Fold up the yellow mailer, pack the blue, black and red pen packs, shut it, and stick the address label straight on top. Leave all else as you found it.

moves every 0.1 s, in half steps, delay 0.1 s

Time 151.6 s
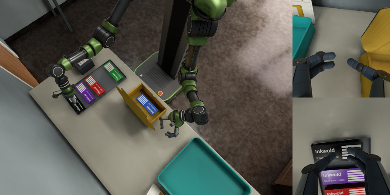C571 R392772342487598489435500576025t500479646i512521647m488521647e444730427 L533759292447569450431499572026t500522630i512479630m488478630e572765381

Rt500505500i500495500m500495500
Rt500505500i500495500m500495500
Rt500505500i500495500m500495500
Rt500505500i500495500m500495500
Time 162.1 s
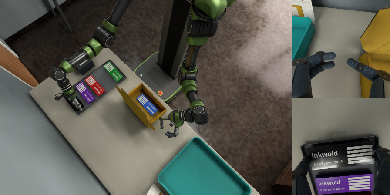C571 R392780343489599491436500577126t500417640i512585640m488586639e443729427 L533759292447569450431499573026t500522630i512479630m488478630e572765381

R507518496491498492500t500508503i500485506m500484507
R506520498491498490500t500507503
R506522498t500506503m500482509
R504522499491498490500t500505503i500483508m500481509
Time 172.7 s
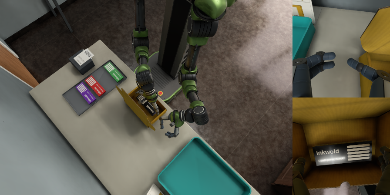C571 R510772337488599492433498574126t500406633i512593634m488594634e498754434 L533759292447569450431499572026t500522630i512479630m488478630e572765381

R471412545494500502500
R446440572495500504500
R425468594
R414488604
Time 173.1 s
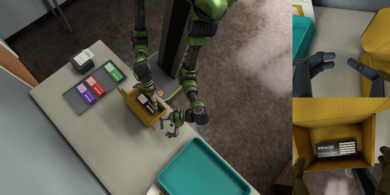C571 R505759344488598488433501574126t500406633i512593634m488594634e497753433 L533759292447569450431499573026t500522630i512479630m488478630e572765381

R407498608
R406502611
R406502611
R406502611
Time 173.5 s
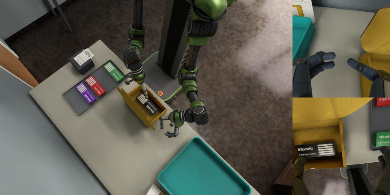C571 R490758361487598487433501574126t500406633i512593634m488594634e491760444 L533759292447569450431499573026t500522630i512479630m488478630e572765381

R405502609
R398502600502500499500
R386504583504500499500
R375506562
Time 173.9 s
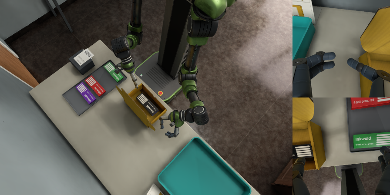C571 R474759377488598487433501574126t500406633i512593634m488594634e486764455 L533759292447569450431499573026t500522630i512479630m488478630e572765381

R366506541506500498500
R363510519505500496500
R365518493506498498500
R371528470
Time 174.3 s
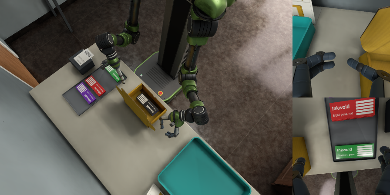C571 R454760383489599490433500574126t500406633i512593634m488594634e479764457 L533759292447569450431499573026t500522630i512479630m488478630e572765381

R376534450504498501500
R381538438504498501500
R385540430
R405534440503498501500
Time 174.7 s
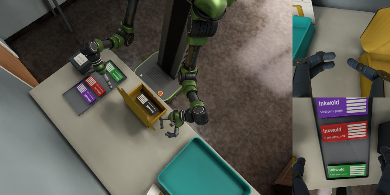C571 R434765375490599493432499573126t500406633i512593634m488594634e470759451 L533759292447569450431499572026t500522630i512479630m488478630e572765381

R440522463
R472510484
hold
hold
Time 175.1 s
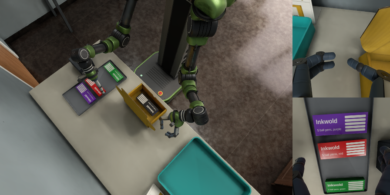C571 R424769368490599494431498572126t500406633i512593634m488594634e463755445 L533759292447569450431499572026t500522630i512479630m488478630e572765381

hold
R490516503501500502500t500502501i500495503m500497502
R484534503t500503502i500494504m500496503
R485550505501502504500t500504503
